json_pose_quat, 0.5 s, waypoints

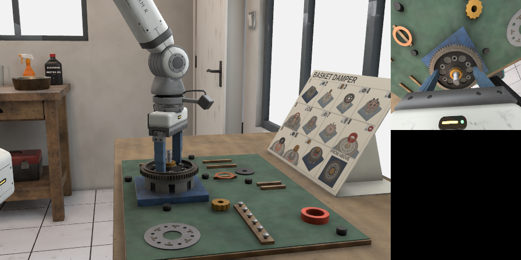R 481 255 901, -1 0 -100, -34 -94 0, 84. Base. Camera 522 -593 1155, 2 98 -21, 100 -2 0
{"arm": {"position": [0.481, 0.255, 0.901], "rotation": [0.002, 0.985, -0.174, -0.002], "gripper": 0.084}, "base": [0.000, 0.000, 0.000]}

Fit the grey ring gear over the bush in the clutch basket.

{"arm": {"position": [0.480, 0.255, 0.899], "rotation": [0.001, 0.985, -0.174, -0.002], "gripper": 0.079}}
